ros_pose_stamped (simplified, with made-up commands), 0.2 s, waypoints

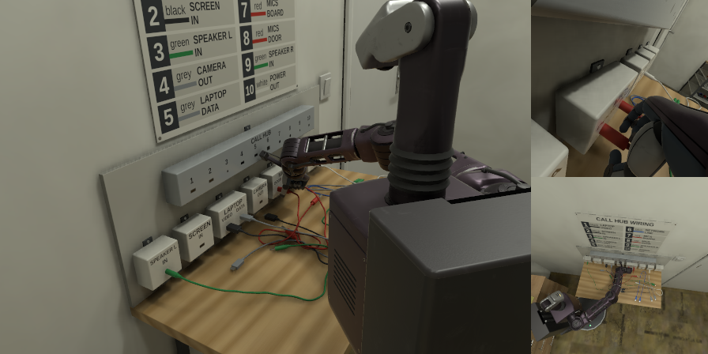R 697 -8 918, 19 27 -94, 78 -62 -2, 14, tips 12 20 90, 14 57 91, 5 36 56, -9 34 49, -18 33 45. Base. Camera -316 246 1422, 90 -18 -40, -21 -98 -5
pose: {position: {x: 0.6969, y: -0.0082, z: 0.9177}, orientation: {x: -0.889, y: -0.427, z: -0.146, w: 0.079}}
gripper: {position: 0.0143}
thumb: {thumb_x: 0.0120, thumb_y: 0.0199, thumb_z: 0.0904}
index: {index_x: 0.0143, index_y: 0.0572, index_z: 0.0911}
middle: {middle_x: 0.0055, middle_y: 0.0363, middle_z: 0.0562}
ring: {ring_x: -0.0086, ring_y: 0.0340, ring_z: 0.0495}
little: {little_x: -0.0183, little_y: 0.0330, little_z: 0.0450}
base: {forward: 0.0000, left: 0.0000, turn_left: 0.000}

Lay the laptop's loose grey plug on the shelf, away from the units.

pose: {position: {x: 0.6604, y: -0.0466, z: 0.9456}, orientation: {x: -0.889, y: -0.427, z: -0.147, w: 0.079}}
gripper: {position: 0.0130}
thumb: {thumb_x: 0.0133, thumb_y: 0.0205, thumb_z: 0.0905}
index: {index_x: 0.0146, index_y: 0.0571, index_z: 0.0918}
middle: {middle_x: 0.0055, middle_y: 0.0368, middle_z: 0.0625}
ring: {ring_x: -0.0086, ring_y: 0.0338, ring_z: 0.0533}
little: {little_x: -0.0181, little_y: 0.0329, little_z: 0.0478}
base: {forward: -0.0001, left: 0.0000, turn_left: 0.000}
